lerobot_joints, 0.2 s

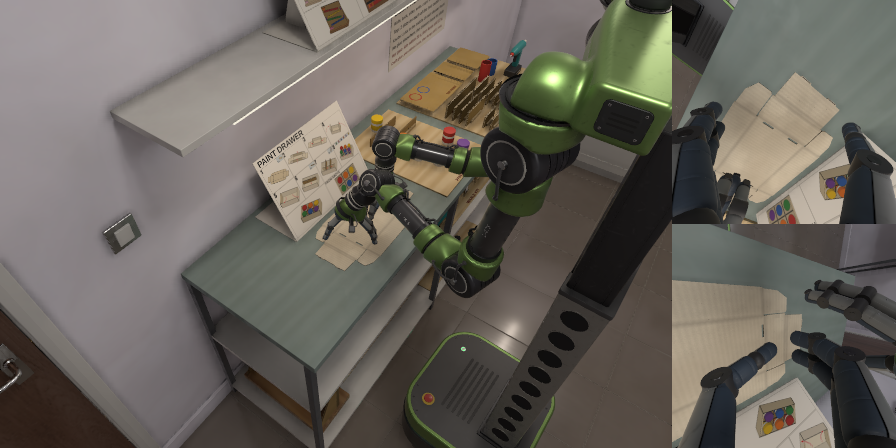R joints -23 17 79 0 -95 -78, 517 55 979, -12 63 -76, -15 75 64, 15, tips 0 -16 145, 12 15 147, -12 15 147. L joints -15 0 100 -31 -74 -127, 511 164 970, 0 0 -100, 81 59 0, 126, tips 0 75 145, 12 -74 147, -12 -74 147. Torso joints 806. Base. Camera -79 912 2062, 44 -51 -74, -77 -64 -2
{"right_j1.pos": -22.7, "right_j2.pos": 16.8, "right_j3.pos": 79.0, "right_j4.pos": 0.0, "right_j5.pos": -95.5, "right_j6.pos": -78.5, "right_grip.pos": 12, "right_thumb_x.pos": 0.0, "right_thumb_y.pos": -16.3, "right_thumb_z.pos": 145.2, "right_index_x.pos": 11.5, "right_index_y.pos": 15.4, "right_index_z.pos": 146.6, "right_middle_x.pos": -11.5, "right_middle_y.pos": 15.4, "right_middle_z.pos": 146.6, "left_j1.pos": -14.8, "left_j2.pos": 0.2, "left_j3.pos": 99.5, "left_j4.pos": -31.3, "left_j5.pos": -74.1, "left_j6.pos": -127.3, "left_grip.pos": 100, "left_thumb_x.pos": 0.0, "left_thumb_y.pos": 75.2, "left_thumb_z.pos": 145.4, "left_index_x.pos": 11.5, "left_index_y.pos": -74.1, "left_index_z.pos": 146.5, "left_middle_x.pos": -11.5, "left_middle_y.pos": -74.1, "left_middle_z.pos": 146.5, "t1.pos": 806.2, "forward.pos": 0.0, "left.pos": 0.0, "turn_left.pos": 0.0}

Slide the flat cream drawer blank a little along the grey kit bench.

{"right_j1.pos": -22.9, "right_j2.pos": 16.7, "right_j3.pos": 79.2, "right_j4.pos": 0.0, "right_j5.pos": -95.5, "right_j6.pos": -78.3, "right_grip.pos": 12, "right_thumb_x.pos": 0.0, "right_thumb_y.pos": -16.5, "right_thumb_z.pos": 146.0, "right_index_x.pos": 11.5, "right_index_y.pos": 15.8, "right_index_z.pos": 146.7, "right_middle_x.pos": -11.5, "right_middle_y.pos": 15.8, "right_middle_z.pos": 146.7, "left_j1.pos": -14.7, "left_j2.pos": 0.0, "left_j3.pos": 99.8, "left_j4.pos": -31.2, "left_j5.pos": -74.0, "left_j6.pos": -127.4, "left_grip.pos": 100, "left_thumb_x.pos": 0.0, "left_thumb_y.pos": 75.2, "left_thumb_z.pos": 145.4, "left_index_x.pos": 11.5, "left_index_y.pos": -74.1, "left_index_z.pos": 146.5, "left_middle_x.pos": -11.5, "left_middle_y.pos": -74.1, "left_middle_z.pos": 146.5, "t1.pos": 806.1, "forward.pos": 8.2, "left.pos": -15.0, "turn_left.pos": -4.5}
